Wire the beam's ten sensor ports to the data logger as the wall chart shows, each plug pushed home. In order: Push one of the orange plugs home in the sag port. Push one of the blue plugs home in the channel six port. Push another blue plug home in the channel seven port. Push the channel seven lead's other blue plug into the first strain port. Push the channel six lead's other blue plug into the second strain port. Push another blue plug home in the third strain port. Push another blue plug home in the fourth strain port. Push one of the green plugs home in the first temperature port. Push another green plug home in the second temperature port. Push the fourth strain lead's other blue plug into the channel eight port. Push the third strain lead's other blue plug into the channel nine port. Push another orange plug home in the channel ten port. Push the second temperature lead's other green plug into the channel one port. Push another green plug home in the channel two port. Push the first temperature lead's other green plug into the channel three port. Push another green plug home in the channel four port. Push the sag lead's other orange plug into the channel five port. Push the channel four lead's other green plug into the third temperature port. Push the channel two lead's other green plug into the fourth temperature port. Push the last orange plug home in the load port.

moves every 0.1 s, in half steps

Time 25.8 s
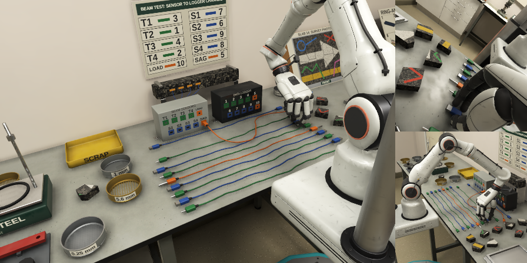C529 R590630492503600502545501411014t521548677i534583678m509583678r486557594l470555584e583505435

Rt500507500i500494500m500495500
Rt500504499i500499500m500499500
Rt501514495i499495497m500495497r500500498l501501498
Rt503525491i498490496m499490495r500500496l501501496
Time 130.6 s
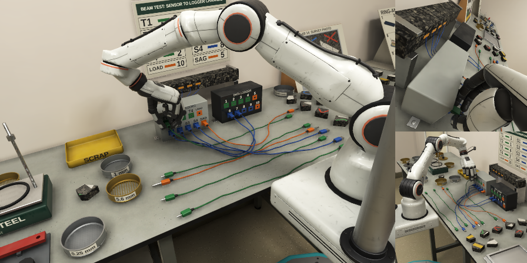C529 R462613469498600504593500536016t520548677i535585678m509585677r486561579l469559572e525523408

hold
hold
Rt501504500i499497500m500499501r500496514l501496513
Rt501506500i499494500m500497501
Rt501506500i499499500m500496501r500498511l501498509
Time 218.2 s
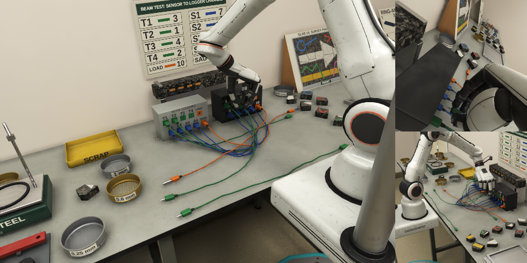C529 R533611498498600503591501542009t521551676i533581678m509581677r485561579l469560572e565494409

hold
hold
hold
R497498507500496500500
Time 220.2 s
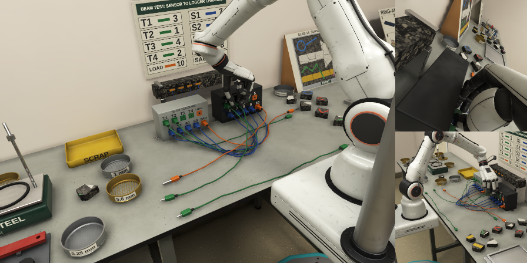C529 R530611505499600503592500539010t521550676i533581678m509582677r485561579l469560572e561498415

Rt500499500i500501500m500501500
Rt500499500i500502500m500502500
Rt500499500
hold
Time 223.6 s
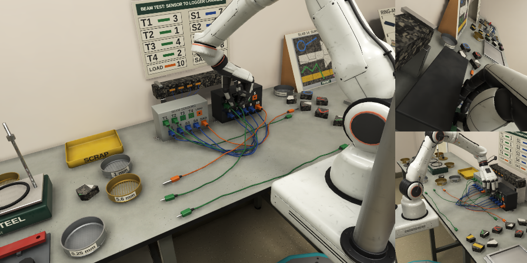C529 R530612505498600504593501536010t522552675i534584678m509582677r486558586l469558577e560498415

R502496502t499493501m500507501
Rt500492502i500503500m500505501r500500505l500499502
R504492499t500493502m500502500l500500502
R503482497t500493502m500499500l500500502
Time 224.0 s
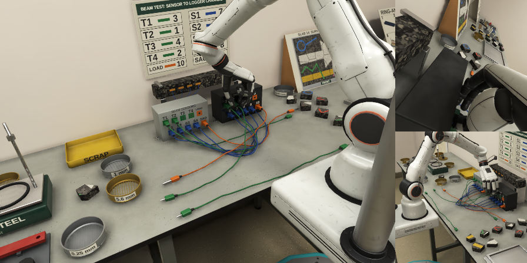C529 R530611505498600504593501536019t521548676i534588678m509588678r486557593l469557581e561498415

R509466492502504500500t500494502i500500501m500499500l500500502
R514456489500510500500t500495501l501500502
R526466488500520500500t500501499i500499500l501499502
R537484492500530500500t500503499
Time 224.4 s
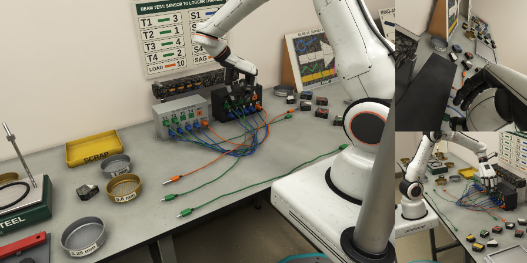C529 R534604503498600505597501526022t521544677i534587678m509587678r486557594l470556584e563496412

R541498493498534500500t500503499
R542504495498536500500t500502500
R542506495500536498500
R542504495500536498500
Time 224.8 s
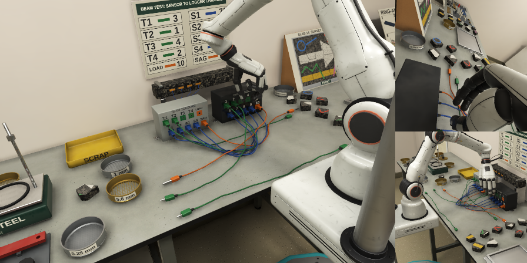C529 R543605502499600505600501499020t521546677i534587678m509587678r486557594l470556584e564497416

R542502495498536500500
R542502495498534500500
R542502495498534498500
R540500496500536498500
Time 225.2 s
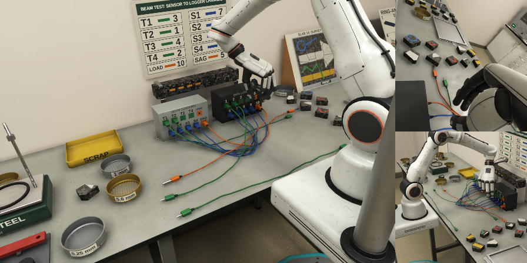C529 R552605501501600504596501472020t521546677i534587678m509587678r486557594l470556584e566499420

R538506496500536500500
R538510496498534500500
R536514496498534500500
R534516495500536500500
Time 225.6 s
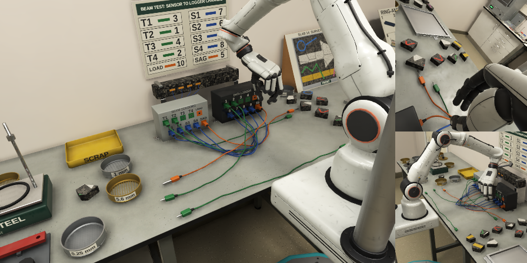C529 R560608501501600504585501447020t521546677i534587678m509587678r486557594l470556584e569501425

R534518495500536500500
R534520497498534500500
R532522495498534500500
R532524495500534500500
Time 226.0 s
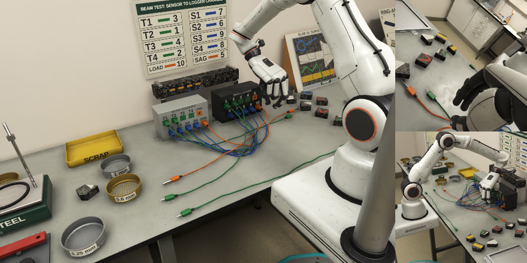C529 R567613500502600503567501426020t521546677i534587678m509587678r486557594l470556584e572504431

R532524495500534500500
R528522496500532500500
R520516498500524500500
R514510497500516500500
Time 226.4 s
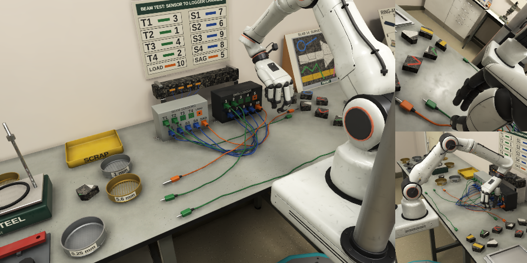C529 R572618500503600502550500413020t521546677i534587678m509587678r486557594l470556584e575507435

R508504498
hold
R502498498
hold
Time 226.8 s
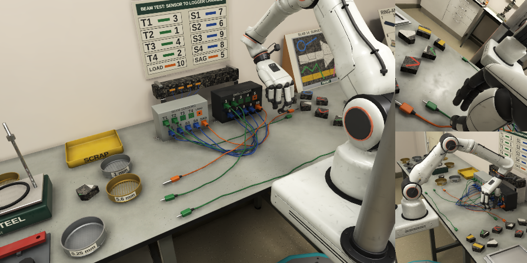C529 R573618500503600502549500413020t521546677i534587678m509587678r486557594l470556584e576508436

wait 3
R500498498
hold
hold
R500500500
hold
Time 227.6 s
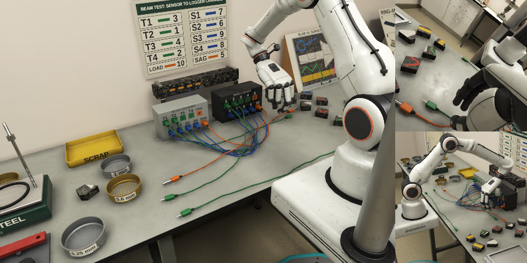C529 R573618500503600502549500413020t521546677i534587678m509587678r486557594l470556584e576508436

R509504502
R527512511
R543522519
R550530524
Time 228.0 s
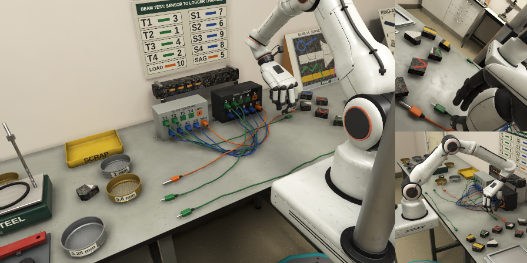C529 R579622503503600502549500413020t521546677i534587678m509587678r486557594l470556584e578510438

R545530521
R531528512
R515526505
R504526501
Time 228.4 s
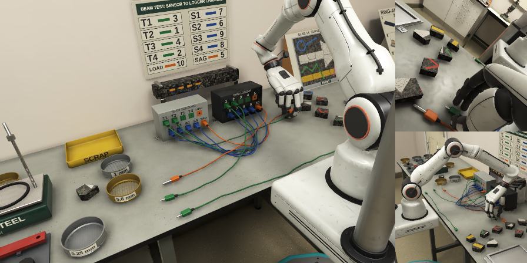C529 R585628506503600502549500413020t521546677i534587678m509587678r486557594l470556584e580514442

R500520498
hold
R502504498
hold
hold
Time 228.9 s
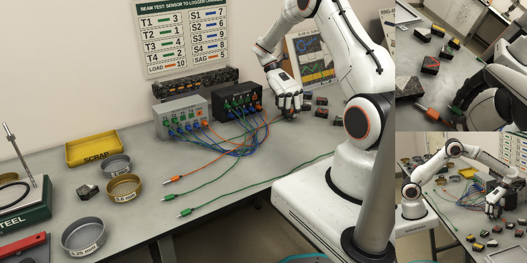C529 R585630506503600502549501413019t521547677i534587678m509587678r486557594l470556584e580514443

Rt500505500i500495500m500495500
hold
Rt500506500i500495500m500495500
R501504496498500500500t500502499i500495500m500499500
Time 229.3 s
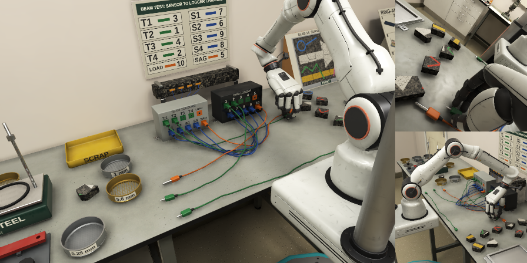C529 R585630507503600503549501413013t521549678i534582678m509583678r486557594l470556584e580514443

Rt501508498i499497499m500497499
Rt502519494i498493497m500492496r500500496l501500497
Rt503530489i498489495m499488494
Rt504531488i498487495m499487494r500500496l501501496
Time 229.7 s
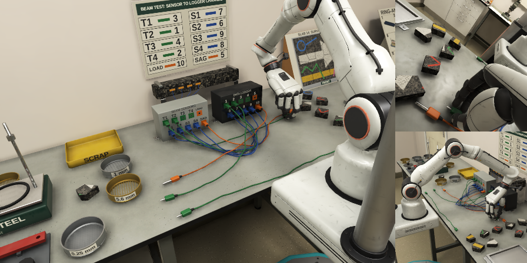C529 R585630507503600502549501413009t521551676i534581678m509582677r486557590l470556581e580514443

R501502494i498486495m499487494r500500496l501501496
R501496496t503530489r500500496
R501486496r500501496l500501497
R500472498500498500500r500501496l500501497
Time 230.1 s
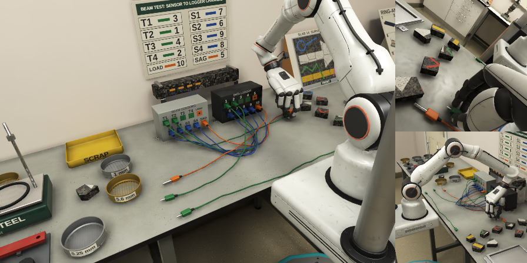C529 R585628506503600502549500413009t521551677i534581678m509582677r486557585l470558577e580514443

R493460497500490500500
R485452497500478500500r500501496l500501497
R476452495500468498500
R474458495500466498500
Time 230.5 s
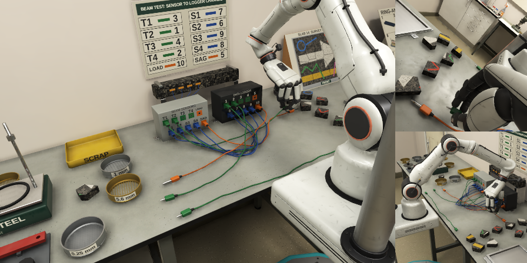C529 R581618506502600503564500423009t521551677i534581678m509582678r486558581l469559573e578509437

R474464493500464500500r499502498l500501499
R476466493500464500500
R474466493500464500500
R472468494500466500500
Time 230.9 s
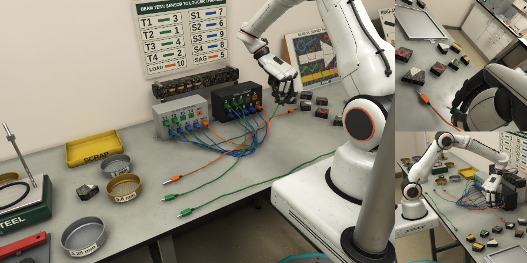C529 R575611505501600503583501444009t521551677i534581678m509582678r485560580l469560572e575502430

R472472494500466500500
R470474494500464498500
R468478493502464498500
R466484493502466500500
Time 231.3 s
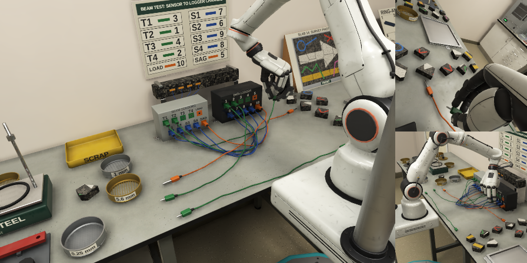C529 R568606503501600504595500468009t521551677i534581678m509582678r485560580l469560572e573498422

R463490491500466502500
R461494492500464500500
R461496492500466500500
R461496490500466500500
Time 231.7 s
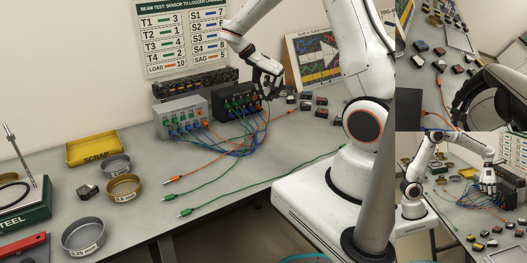C529 R559605502500600504600500494009t521551677i534581678m509582678r485560580l469560572e571495416

R461496492500464502500
R460498492502464502500
R460498492502466502500
R459496490500466500500
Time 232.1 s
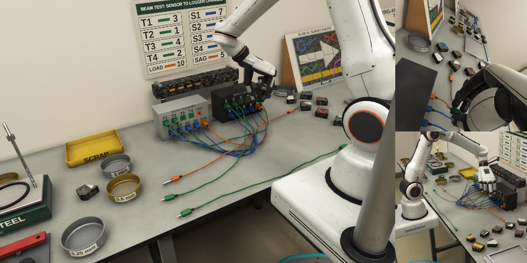C529 R550605500499600504598500521009t521551677i534581678m509582678r485560580l469560572e570492410

R460500496500466500500
R464512502500470502500
R471522506500478502500
R482528510500488502500
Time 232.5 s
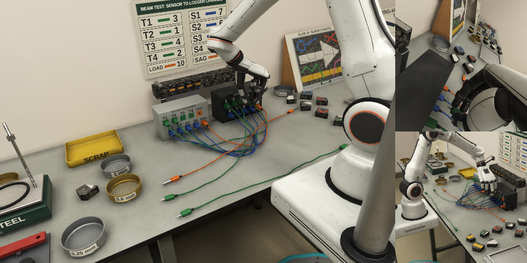C529 R542609501498600503591500540009t521551677i534581678m509582678r485560580l469560572e569492408

R490524510
hold
R502500500
hold
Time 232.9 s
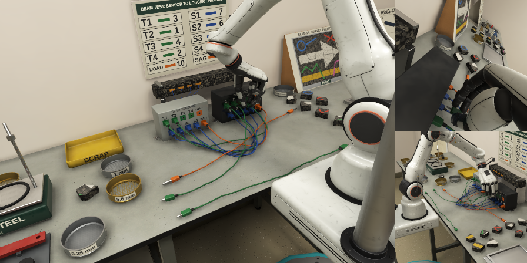C529 R541611502498600504591501541009t521551677i534581678m509582678r485560580l469560572e568493410

hold
hold
R500498508500496500500
R495498515500492498500
R494498518
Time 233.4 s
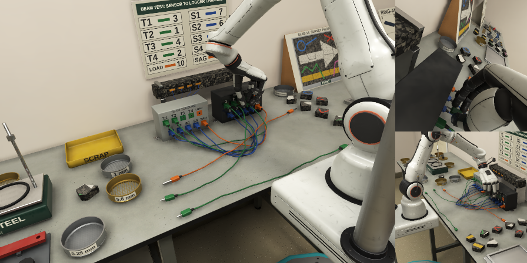C529 R540611504499600503590500544009t521551677i534581678m509582678r485560580l469560572e567494411

R495498513
R496498511502500502500
R498498509
R497498507
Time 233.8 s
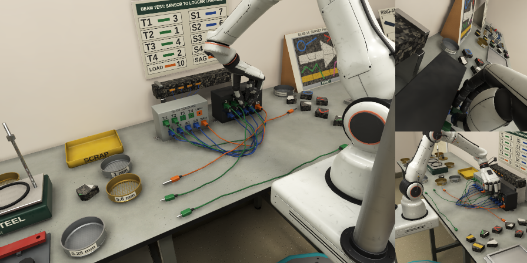C529 R539611507498600504590500544009t521551677i534581678m509582678r485560580l469560572e566495413

R499498504
R499498504
R499498504
R499498504
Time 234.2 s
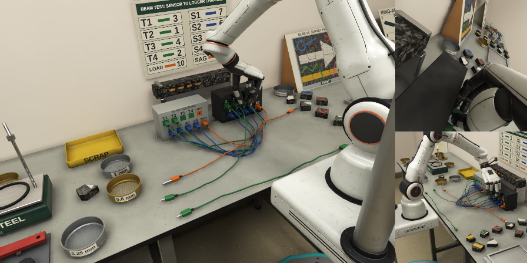C529 R539611508498600504590500544009t521551677i534581678m509582678r485560580l469560572e566495413

hold
hold
R498498502500504500500t505529489i496486494m499486493r500502499
R497498505500508500500
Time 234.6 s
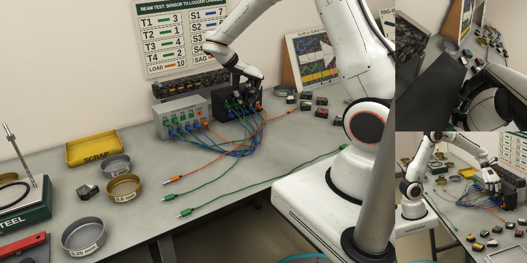C529 R539611508498600504591500542009t520551677i533581678m509582677r486561579l469560572e565496414

R497498505500510500500
R497498507
R499498506500504502500
hold
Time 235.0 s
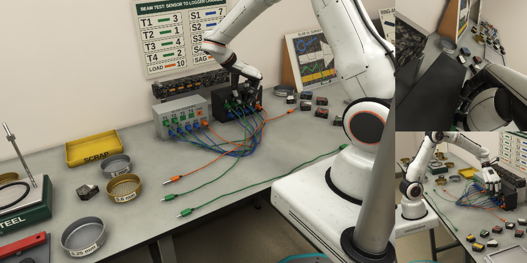C529 R538611509498600503593501538009t520551677i532581677m509582677r486561579l469560572e564497416

R500498502502500500500
hold
hold
Rt504522492i499490496m499490495
Rt501508498i500496499m500496499
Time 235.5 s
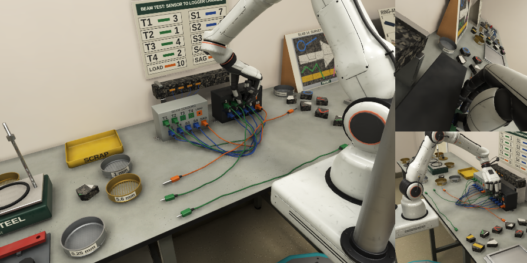C529 R538611509499600504592500538009t520551676i533581677m509582677r486561579l469560572e564497416

Rt500499500i500501500m500501500
Rt500499500m500501500
Rt500498500i499502500m500501500
R500498502i500502500
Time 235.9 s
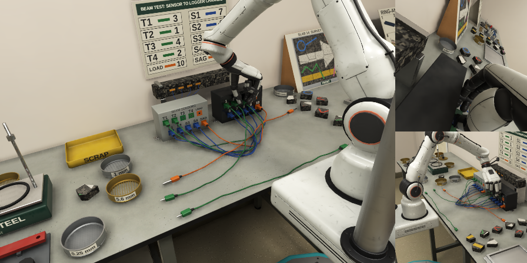C529 R538611509499600504592500538013t519549677i532582678m509584678r486561579l469560572e564497416

R500498500m500500499
R502502491500502502500t502499500m500500499
R505508483500504502500t502498500
R505508485
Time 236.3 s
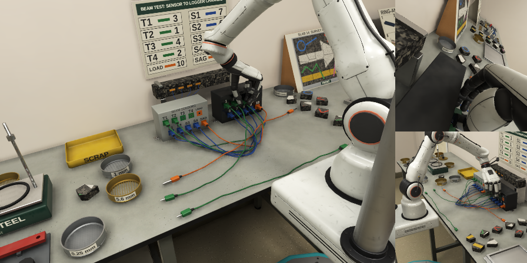C529 R538612508498600505593501537013t522551676i533584678m509585678r486561579l469560572e564496415

hold
Rt498495501
hold
Ri501501500m500498500r500496515l501496512
R501500496t499496501m500496500
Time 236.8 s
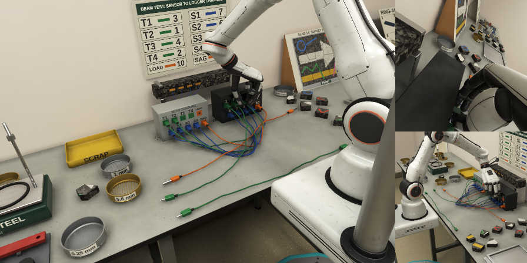C529 R539612507498600505593501536013t522551676i533585678m509584677r486559583l469558576e564496415

Rt499497501
Rt499503499i500498499m500499499r500500502
Rt500514496i499493498m499495497r500500496l501500497
Rt501524491i498488496m499489494
